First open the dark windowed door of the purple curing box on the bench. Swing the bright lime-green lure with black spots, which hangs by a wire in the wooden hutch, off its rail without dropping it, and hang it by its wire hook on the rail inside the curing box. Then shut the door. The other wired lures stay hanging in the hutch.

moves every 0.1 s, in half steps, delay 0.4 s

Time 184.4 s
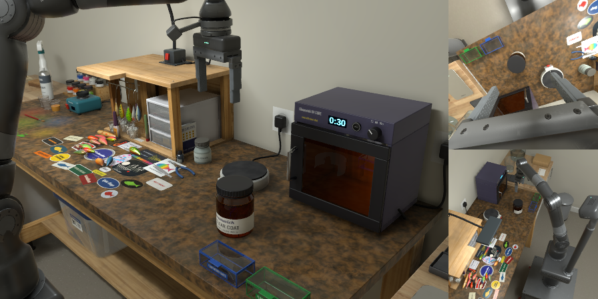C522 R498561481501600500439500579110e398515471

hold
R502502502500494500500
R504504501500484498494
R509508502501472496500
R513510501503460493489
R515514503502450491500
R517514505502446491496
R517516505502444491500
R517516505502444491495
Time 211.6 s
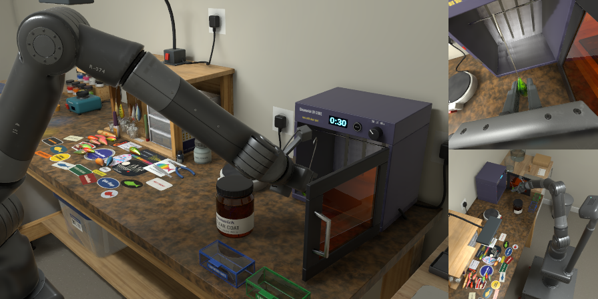C522 R550615473557558558572500430017e433525439

R569510567
R562502561
R552498553
R546498546
R541500539
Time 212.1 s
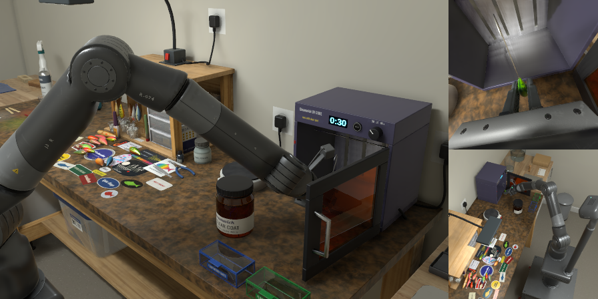C522 R566630487556559558572500430017e449538444

R536498535502502498500
R533494532505502495500
R531490530509500492500
R528484527514500487500
R526474525515500485500
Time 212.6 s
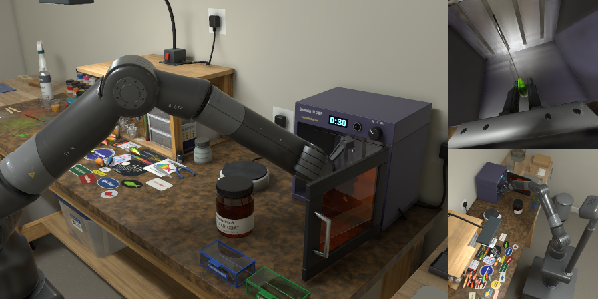C522 R579630501556559558572500430017e458549453

R518472519513500485500
R513470514512500487500
R505472505510500490500
R500476500509500492500
R492484491
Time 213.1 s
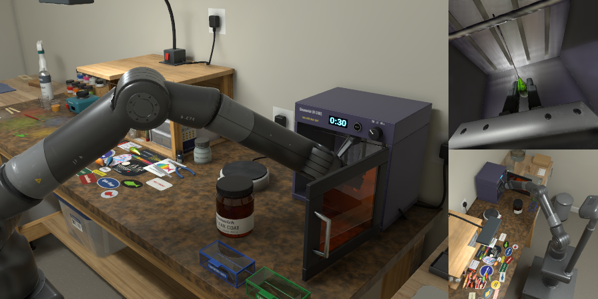C522 R587627509561549562571500430017e462554452

R485494487
R482500483
R485506485
R490512492
R495516495
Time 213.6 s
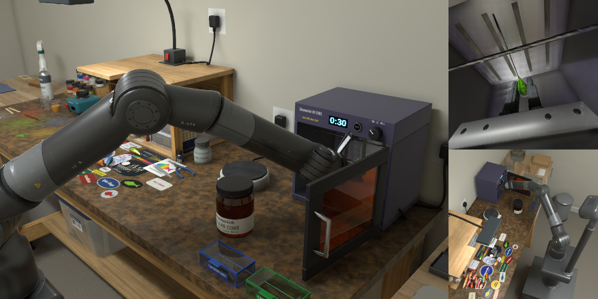C522 R588621510565539565571500430017e462554447

R497516496
R500514500
R502514502
R503512504500500500525
R502506502
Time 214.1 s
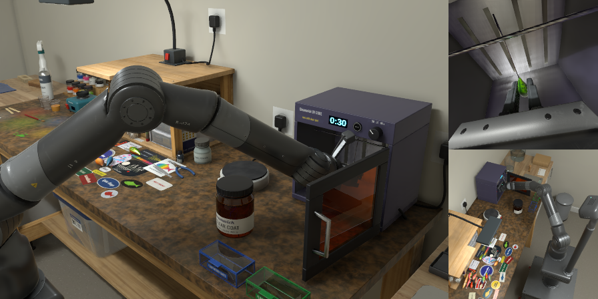C522 R585623507565539565571500430017e461552444

hold
R500500500
hold
hold
hold
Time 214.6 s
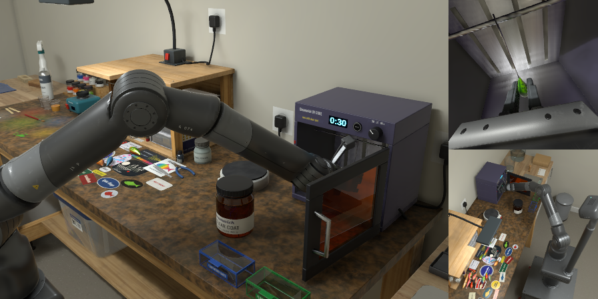C522 R585626507565539565571500430017e463554444

hold
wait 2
R485494485
R469490468
R448482447
R434478436498498502500
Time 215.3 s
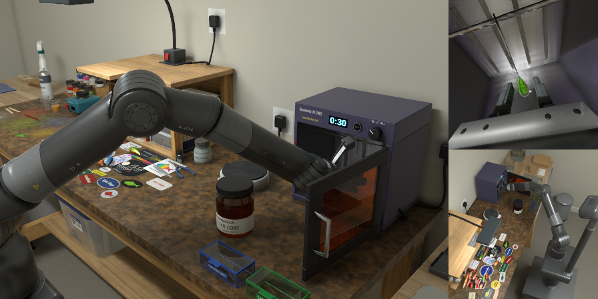C522 R585626507565539565571500430042e463554444

R423466426493498506500
R419458425486496511500
R419450425481494518500
R420444427478492523500
R418444427474490524500
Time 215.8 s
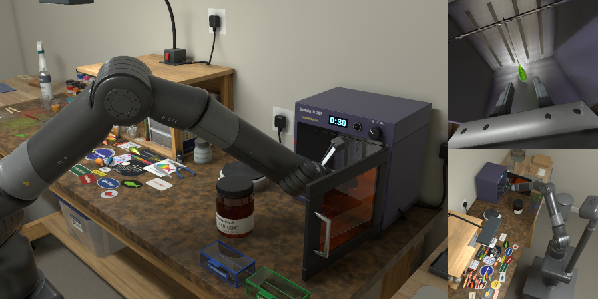C522 R577624499565539565571500430042e455545438

R417446425474488524500
R416452421476486521500
R414454420475484519500
R415460415475482517500
R418464411477478517500
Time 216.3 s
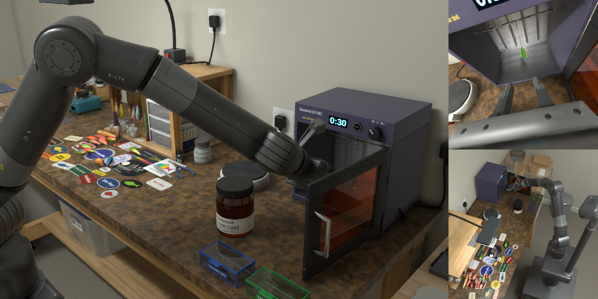C522 R555610478554559561575499434042e435527438

R432468400479474515500
R447470391480470512494
R471478381484466510500
R493482379487464507492
R516492380489460504500
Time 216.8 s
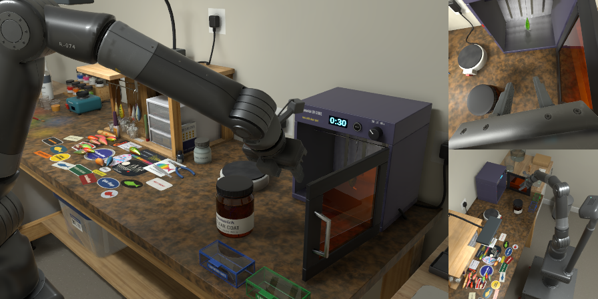C522 R533599457535578552584499446042e419518438

R532502389491460504500
R558524415495460503496
R579542447496462501500
R584554483498470500500
R574552503498478500500
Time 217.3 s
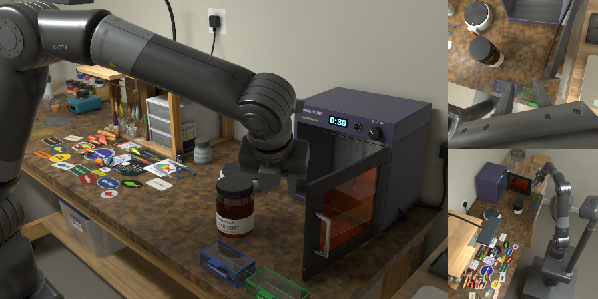C522 R527593430516586549595499470038e426522430

R556540513500486500500
R537528511500492498500
R520514506500496498500
hold
hold
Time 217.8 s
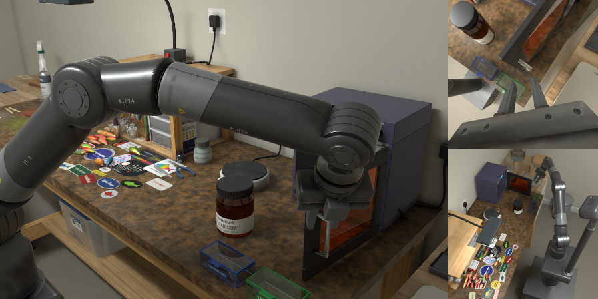C522 R543602414499588547600501502030e451544420

hold
R498510509500496500500
R496520519500490500500
R494528528500486500500
R494530528500484500500
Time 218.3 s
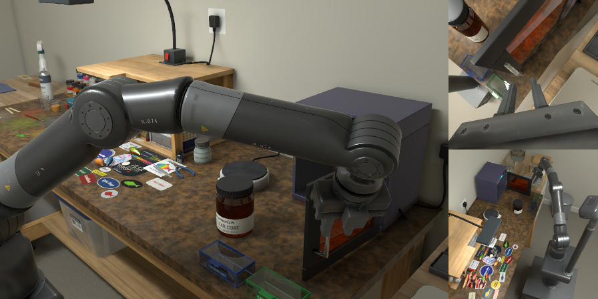C522 R550607416496588547600500508030e456550419

R493526524500486500500
R496520519500488500500
R496510511
hold
hold
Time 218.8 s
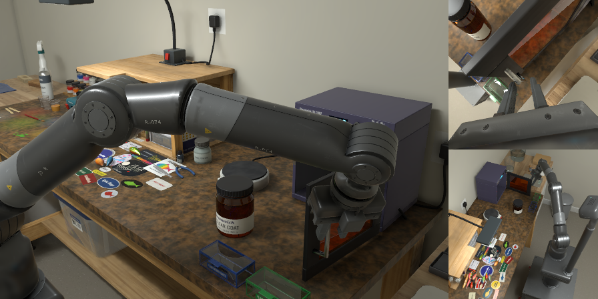C522 R549612421492588546599500517030e457550421

R500498500500500500470
hold
hold
R500500500
Re504502507
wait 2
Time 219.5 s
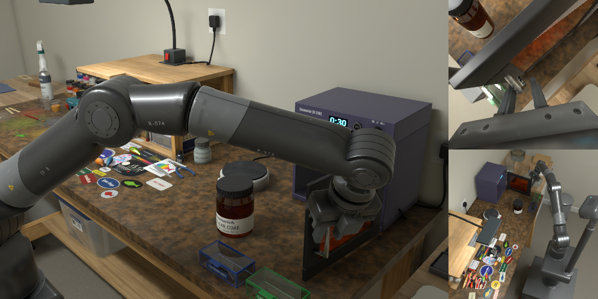C522 R548615424490588546598500522030e457551422

hold
R499500504
R487500517500508500500
R470500535500514500500
R454500556500522502500
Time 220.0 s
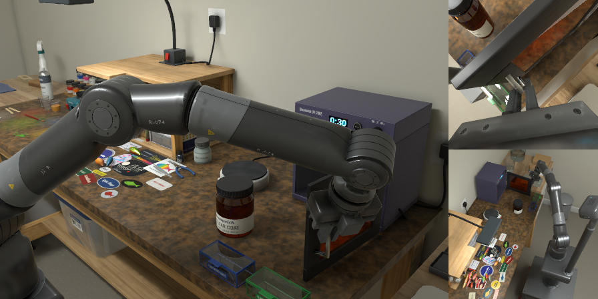C522 R548615423490588546597500522010e458550423

R446500574500528502500
R445500591500532502500
R451500598500534502500
R460500602500534502500
R469500605500534502500
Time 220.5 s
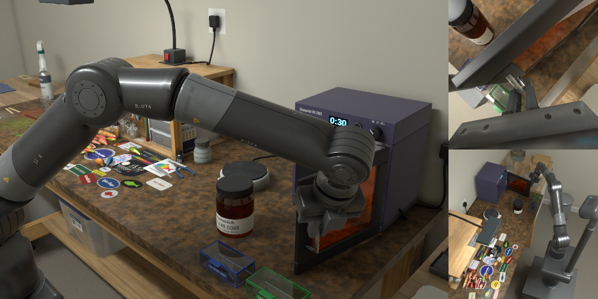C522 R543615429495588546599499513010e451541427

R479498606500534502500
R487500607500534502500
R500500608502534502500
R508498607502534502500
R518498607502534502500
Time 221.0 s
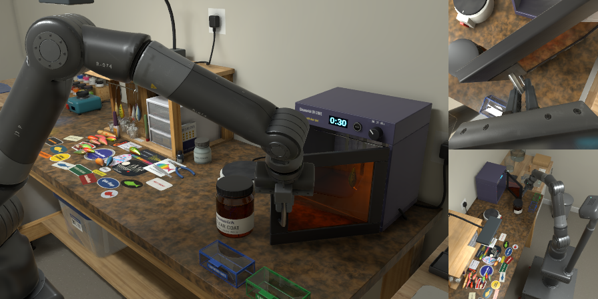C522 R532615451508589546599499485010e433525439

R527498603502532502500
R534498593502530502500
R535498579502526500500
R528498557502520500500
R523498540502514500500
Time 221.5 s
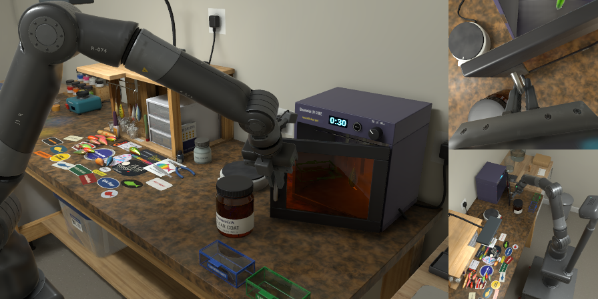C522 R531615479522589541589499455010e427522451

R516498527502510502500
R515498523502506502500
R512498520502506500500
R512498518502506500530
R506498511
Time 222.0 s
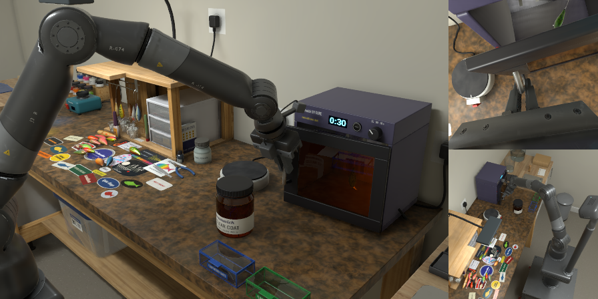C522 R539615500531588534575499434010e429525461

hold
hold
hold
hold
hold
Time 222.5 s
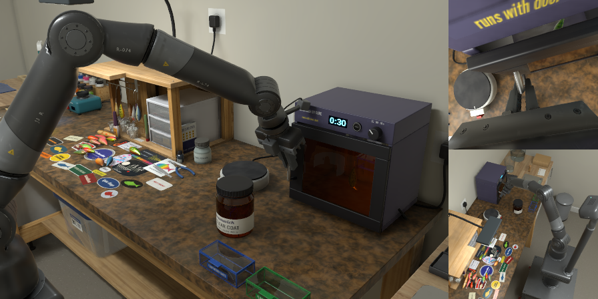C522 R542615504534588532570499429010e431527465

hold
R500500500
hold
hold
R492486489
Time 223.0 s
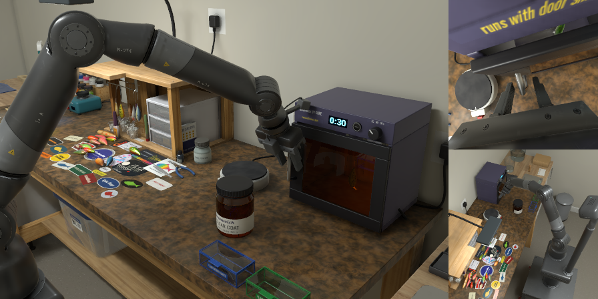C522 R543615505533588533571500430040e431527465

R481472479
R469454468
R461444461500500500517
R456432456
R456430456500500502533
R459434459
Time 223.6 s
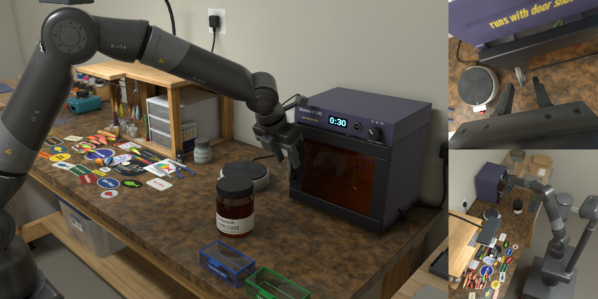C522 R541612503533588533571500430040e429525463

R464442465498500500529
R472456473
R482468481
R492484491
hold
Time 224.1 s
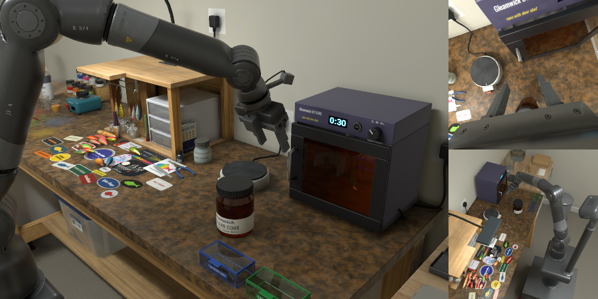C522 R529594492533588534571500429065e415517456

hold
hold
hold
hold
hold
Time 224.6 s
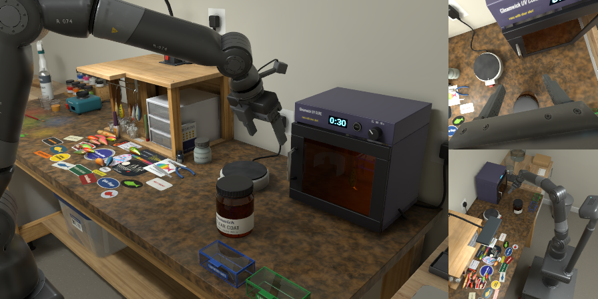C522 R526589488533588533571499429080e409514454

hold
hold
hold
hold
hold
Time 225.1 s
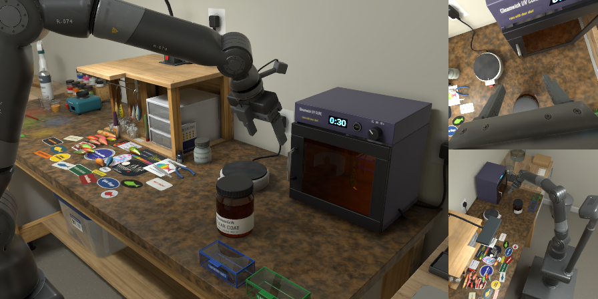C522 R526589488533588533571500429080e409514454

done
